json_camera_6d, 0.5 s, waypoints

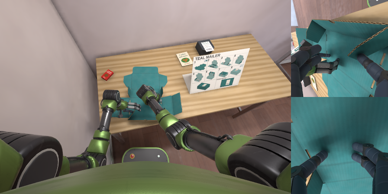R 56 37 1036, -2 28 96, -100 -5 -1, 46, tips 0 -31 145, 12 32 146, -12 31 147. L -72 89 920, 73 32 61, -69 30 66, 69, tips 0 43 146, 12 -42 147, -12 -43 146. Base. Head 0 64. Camera 1747, 0 -44 -90
{"right": {"position": [0.056, 0.037, 1.036], "rotation": [-0.050, 0.958, -0.281, -0.998, -0.054, -0.009], "gripper": 0.046, "thumb": [0.000, -0.031, 0.145], "index": [0.012, 0.032, 0.146], "middle": [-0.012, 0.031, 0.147]}, "left": {"position": [-0.072, 0.089, 0.920], "rotation": [-0.025, 0.899, -0.437, -0.686, 0.302, 0.662], "gripper": 0.069, "thumb": [0.000, 0.043, 0.146], "index": [0.012, -0.042, 0.147], "middle": [-0.012, -0.043, 0.146]}, "base": [0.000, 0.000, 0.000], "head": [-0.001, 1.117]}

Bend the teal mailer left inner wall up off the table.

{"right": {"position": [0.059, 0.047, 1.050], "rotation": [-0.048, 0.957, -0.286, -0.998, -0.058, -0.027], "gripper": 0.065, "thumb": [0.000, -0.046, 0.148], "index": [0.012, 0.044, 0.149], "middle": [-0.012, 0.031, 0.147]}, "left": {"position": [-0.146, 0.068, 0.884], "rotation": [0.013, 0.899, -0.437, -0.695, 0.323, 0.643], "gripper": 0.058, "thumb": [0.000, 0.037, 0.146], "index": [0.012, -0.036, 0.147], "middle": [-0.012, -0.036, 0.146]}, "base": [0.000, 0.000, 0.001], "head": [-0.002, 1.114]}
